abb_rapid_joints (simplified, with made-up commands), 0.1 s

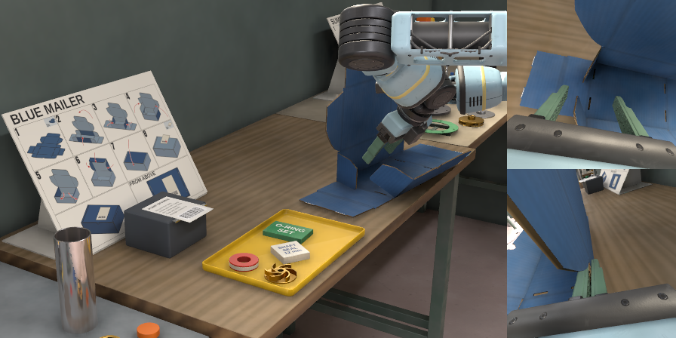R joints 51 39 -42 78 116 -60 -84, 520 -165 835, 13 91 -40, 99 -14 0, 3. L joints 112 28 -121 127 35 -70 107, 441 86 885, 56 -12 -82, -18 -98 3, 75. Torso joints 458. Base. Camera -187 1601 1436, 50 -79 -34, -85 -53 0
T_ROB_R: MoveAbsJ [51.3,39.2,-42.2,77.6,115.8,-59.5,-84.3], v10, fine, tool0;
T_ROB_R: g_MoveTo 2.5;
T_ROB_L: MoveAbsJ [112.2,28.3,-120.8,126.7,34.6,-69.7,107.1], v10, fine, tool0;
T_ROB_L: g_MoveTo 74.9;
Set_torso [457.9];
Set_base [0.0,0.0,0.0];

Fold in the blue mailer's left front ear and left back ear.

T_ROB_R: MoveAbsJ [51.2,39.1,-42.2,77.4,115.8,-59.5,-84.7], v20, fine, tool0;
T_ROB_R: g_MoveTo 0.0;
T_ROB_L: MoveAbsJ [107.6,26.4,-123.3,123.0,28.3,-70.4,109.5], v200, fine, tool0;
T_ROB_L: g_MoveTo 80.1;
